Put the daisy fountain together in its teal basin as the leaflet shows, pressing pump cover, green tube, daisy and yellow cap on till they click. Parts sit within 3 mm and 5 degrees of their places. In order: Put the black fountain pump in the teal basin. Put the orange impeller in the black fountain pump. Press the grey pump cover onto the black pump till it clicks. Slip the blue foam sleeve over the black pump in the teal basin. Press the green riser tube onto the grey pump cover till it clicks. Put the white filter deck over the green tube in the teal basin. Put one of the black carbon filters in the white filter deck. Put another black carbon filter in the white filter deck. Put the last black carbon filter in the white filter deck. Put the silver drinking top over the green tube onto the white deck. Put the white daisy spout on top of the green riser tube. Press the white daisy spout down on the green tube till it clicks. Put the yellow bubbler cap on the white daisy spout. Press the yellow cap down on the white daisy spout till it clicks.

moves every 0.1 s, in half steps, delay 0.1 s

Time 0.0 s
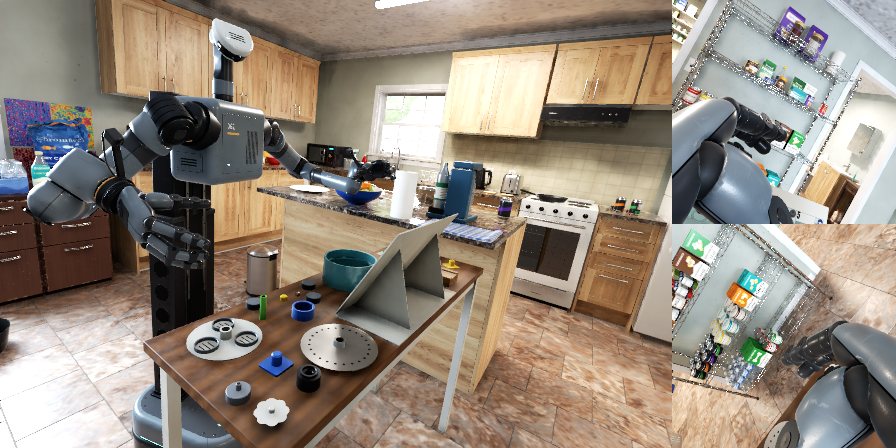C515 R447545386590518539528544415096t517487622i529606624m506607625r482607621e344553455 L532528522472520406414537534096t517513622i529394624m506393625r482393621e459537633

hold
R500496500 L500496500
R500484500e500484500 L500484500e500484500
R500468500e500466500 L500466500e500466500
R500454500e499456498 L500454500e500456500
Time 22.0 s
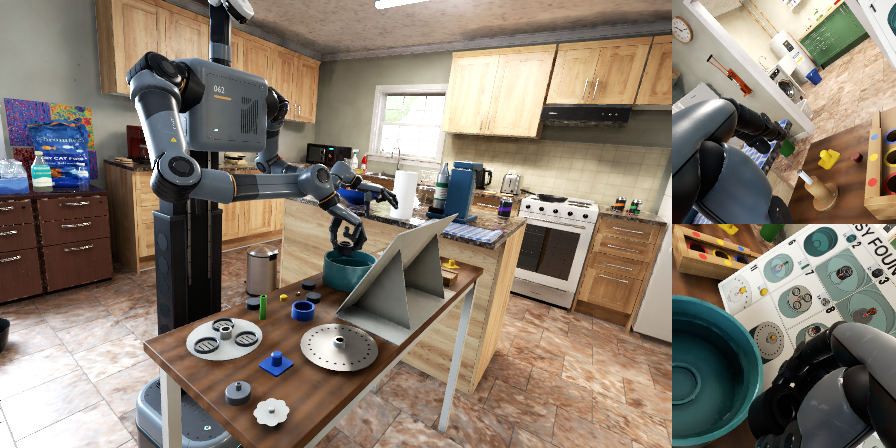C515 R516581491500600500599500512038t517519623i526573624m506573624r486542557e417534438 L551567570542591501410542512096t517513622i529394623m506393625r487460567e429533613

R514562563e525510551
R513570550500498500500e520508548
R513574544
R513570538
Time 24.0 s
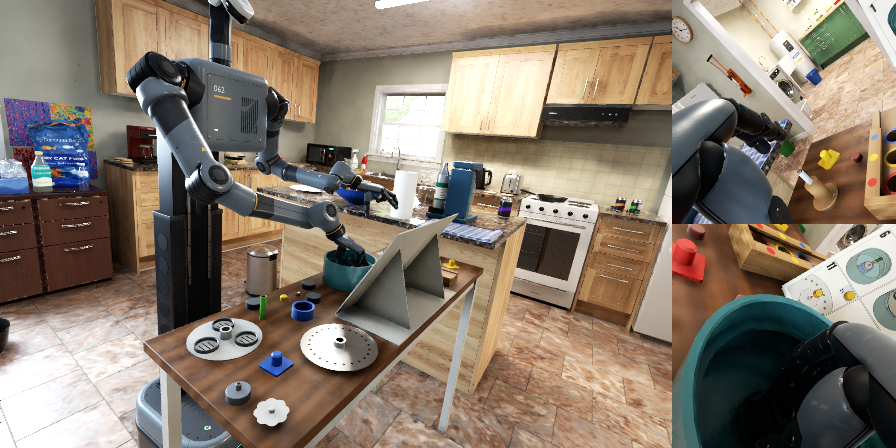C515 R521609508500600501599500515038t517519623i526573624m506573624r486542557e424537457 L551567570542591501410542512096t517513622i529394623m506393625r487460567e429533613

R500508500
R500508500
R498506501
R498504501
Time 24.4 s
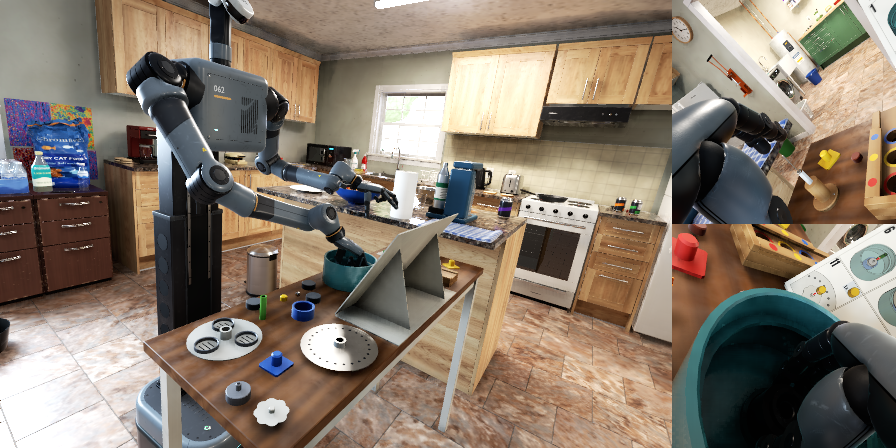C515 R521611508500600501599500515038t517519623i526573624m506573625r486542557e424537458 L551567570542591501410542512096t517513622i529394623m506393625r487460567e429533613

R500504500
hold
hold
Rt501508499i500495499m500496499 Lt500495502i499505501m500506500
R498500501t500499500i500499500m500499500 Lt500489502i499511501m500511500
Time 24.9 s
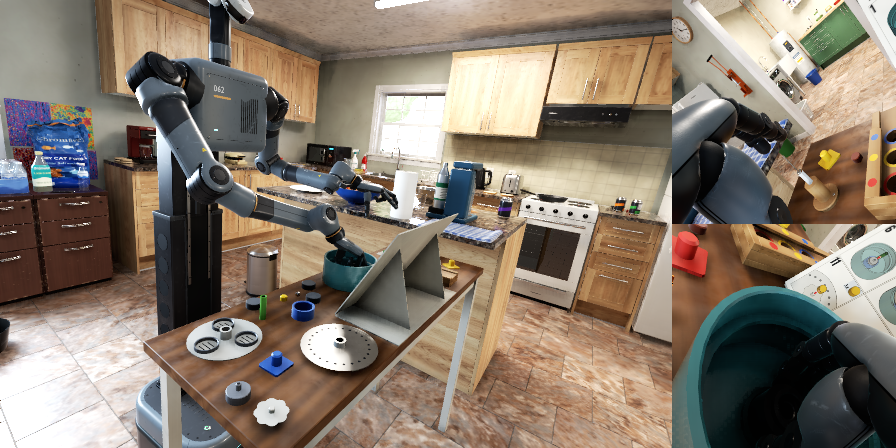C515 R521611508500600501599500515038t517519623i526573624m506573625r486542557e424537458 L551567570542591501410542512096t517513622i529394624m506393625r487460567e429533613

R498498501i500501500m500501500 Lt500489502i499512501m500512500
R500498500t500499500i500502500m500502500 Lt500489500i499512500m500512500
R500494500t500498500i500502500m500502500 Lt500490500i499511500m500512500
R500488500t500497500i500503500m500503500 Lt500491500i499511500m500512500
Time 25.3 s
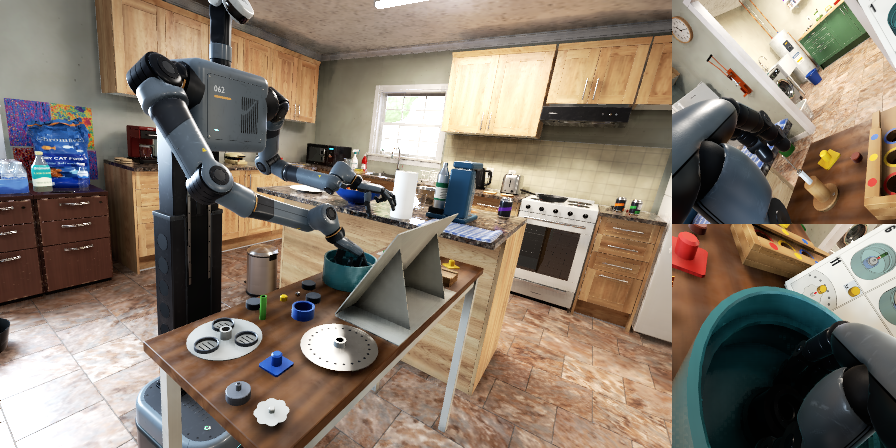C515 R521611508500600501599500515042t516516623i526575624m506575625r486542557e424537458 L551567570542591501410542512072t517498624i527410625m506409625r487460567e429533613

R500470500t500494500i501506500m500508500r500499504 Lt500489500i499511500m500512500
R499450496t500496500m500507500r500499505e500494473 Lt500490500i499511500m500512500
R494426485499502498500i500504500r500499505e496492457 Lt500491500i500505500m500505500
R487410468499506496500r500499505 Lt500497500
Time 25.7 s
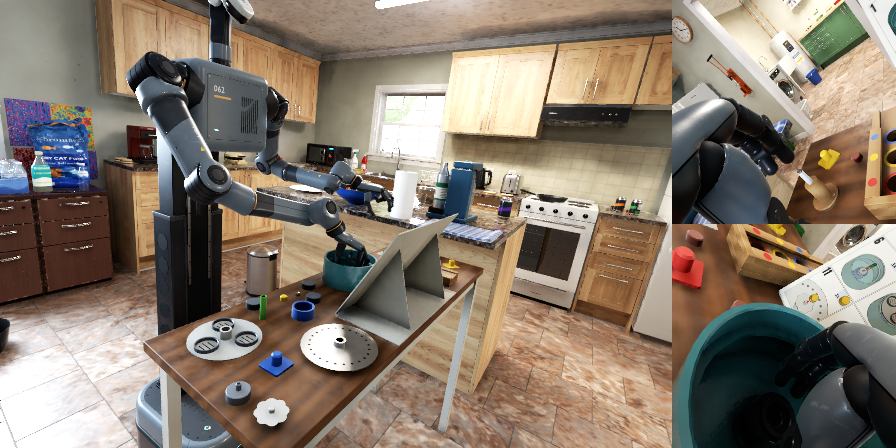C515 R521602508500600501599499515054t516512623i527581624m506582625r487541561e423537452 L551567570542591500410542512045t517486624i526424625m506424625r487460567e429533613

R476420438500510494500r500499505 Lt500493499i500506499m500505499r500500499
R466446412500516492500 Lt500499500i500502500m500503500
R459470395500518492500 Lt500497500i500502500m500502500
R455488390501520489500e422502439 Lt501486498i500506499m500506499r500500498
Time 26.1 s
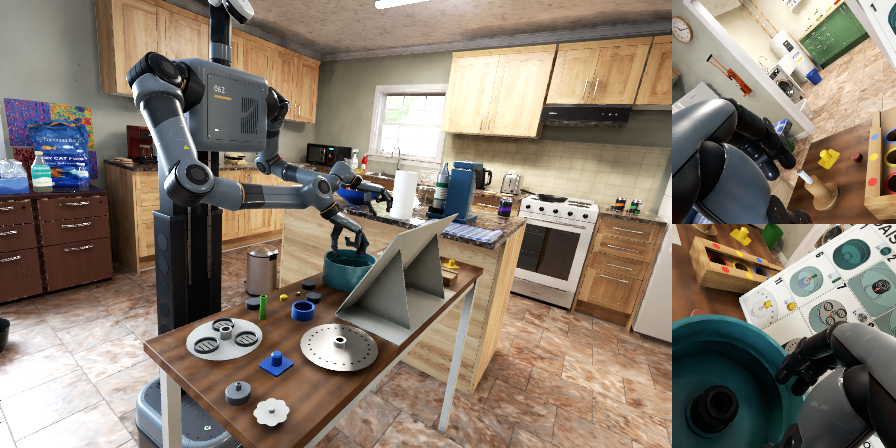C515 R515587493506600500600494506055t516511623i527582624m506583625r487540566e411537438 L551567570542591500410542512037t517481624i526428625m506428624r487460566e429533613

R457494388501520489500 Lt500498500i500499500m500499500r500500501
R457496388499520490500 Lr500500501
R457496390497520490500
R455496388497520488500e419486465 Li500499500m500499500
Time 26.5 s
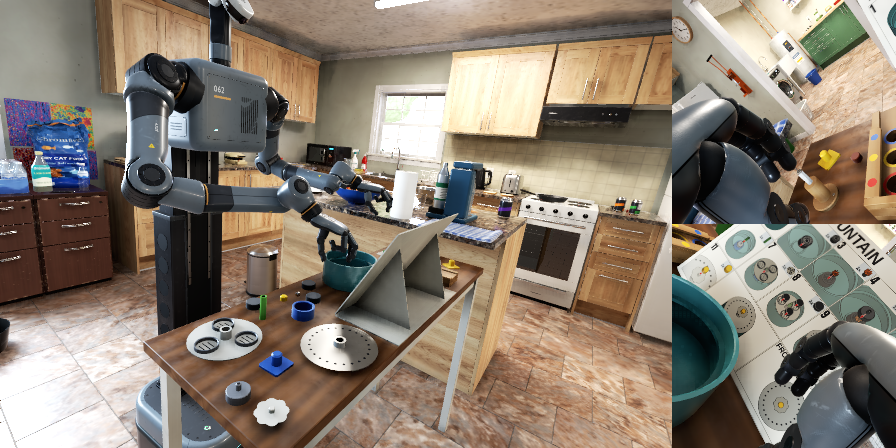C515 R506585468515599499598485491055t516511623i527582624m506583625r487540566e393537428 L551567570542591500410542512034t517478624i526427625m506427624r487460567e429533613

R455496388497520488500e422482469
R457496388495520491500e427482478
R457496388495520491500e431480485
R457496388495520489500e434480488 L499502498
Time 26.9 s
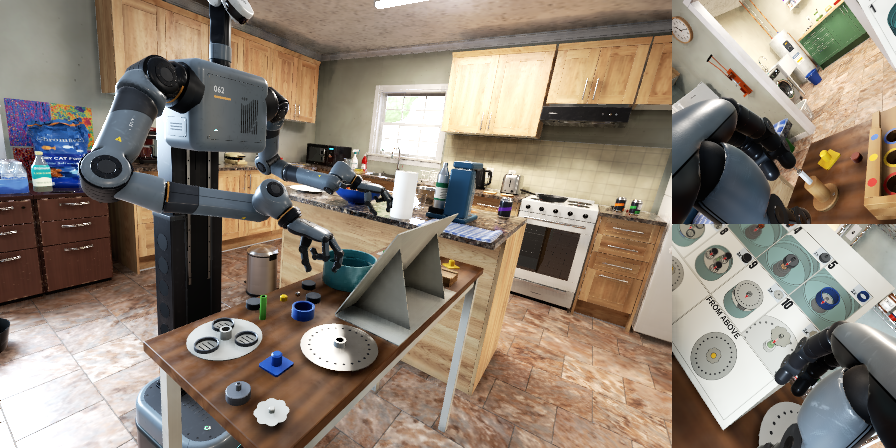C515 R496584443522597493594477476055t516511623i527582624m506583625r487540566e376532423 L551567570542591501410542512035t517479624i526427625m506427624r487460567e429533613

R457496390495520489500e440480493 L488516487502504506500
R458496391493520490500e445482497 L474532474502512514500
R458496391491520492500e452484499 L459548460503518524500
R458496391491520492500e457486502 L448562451505522530500
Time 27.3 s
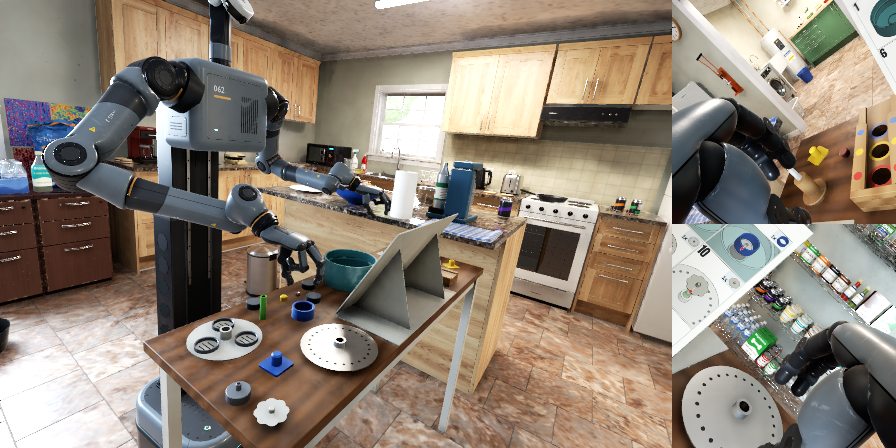C515 R487582419528595485588468464055t516511623i527582624m506583625r487540566e363528421 L546572566536593499408535518035t517479624i526427625m506427624r487460567e430530617

R458494391491522492500e462490507 L442570444505526532500
R458496393491520492500e467494510 L439574443505526532500
R466498414494516493500e478498509 L443572448504522528500
R474498433494514495500e485500506 L451568452503520524500
